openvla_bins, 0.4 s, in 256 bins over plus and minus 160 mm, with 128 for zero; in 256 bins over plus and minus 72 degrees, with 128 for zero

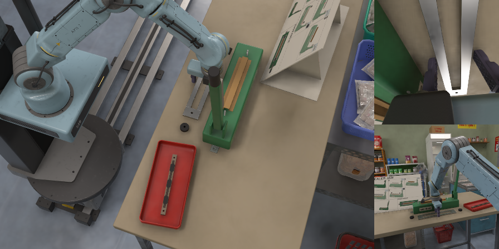R 81 -131 1543, 4 45 89, -94 -29 19, 56. Base. Camera 1329, -3 -46 -89

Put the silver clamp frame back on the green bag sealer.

128 128 128 127 128 128 160 128 128 128
